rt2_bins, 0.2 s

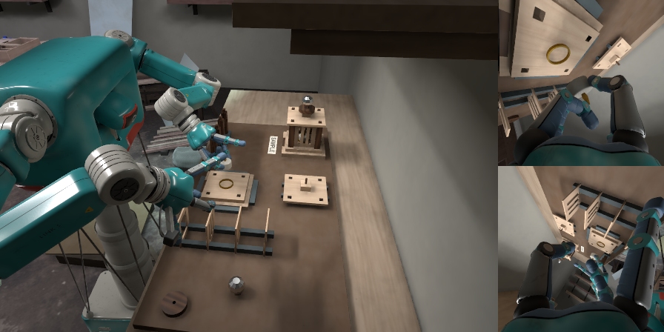R 407 -336 227, 46 54 -70, -76 65 0, 28, tips 0 -21 123, 94 0 110, 0 20 123, -94 0 110. L 419 -66 128, 66 -26 -70, 35 94 -2, 31, tips 0 22 123, -17 0 79, 0 -22 123, -93 0 111. Camera 519 -827 671, -3 81 -59, 100 3 -1

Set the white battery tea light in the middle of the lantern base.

0 128 128 128 128 128 128 198 128 128 128 128 128 128 128 128 128 128 128 128 127 125 104 128 128 128 223 128 128 128 128 128 128 128 128 128 128 128 128
